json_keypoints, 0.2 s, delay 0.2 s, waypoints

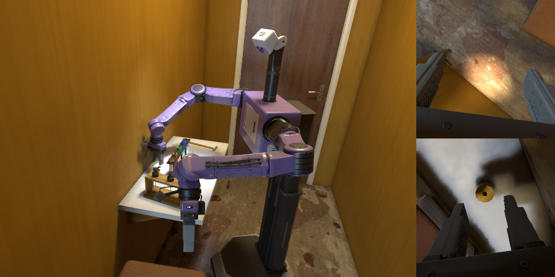R 582 -181 73, 0 0 -100, 76 -65 0, 44. L 501 610 256, 6 46 -89, -7 -88 -46, 94. Base. Camera 581 1222 879, -18 -89 -43, -98 17 5
{"right": {"points": [582.4, -180.8, 192.9, 557.9, -160.4, 72.9, 606.0, -201.9, 72.9]}, "left": {"points": [493.7, 554.7, 362.0, 496.8, 559.7, 229.3, 505.1, 660.3, 282.2]}, "base": [0.0, 0.0, 0.000]}

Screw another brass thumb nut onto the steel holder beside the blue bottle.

{"right": {"points": [581.5, -180.0, 151.5, 557.5, -159.4, 31.5, 605.2, -201.4, 31.6]}, "left": {"points": [494.7, 554.6, 362.6, 496.4, 559.5, 229.9, 505.2, 660.2, 282.7]}, "base": [0.0, 0.0, -0.001]}
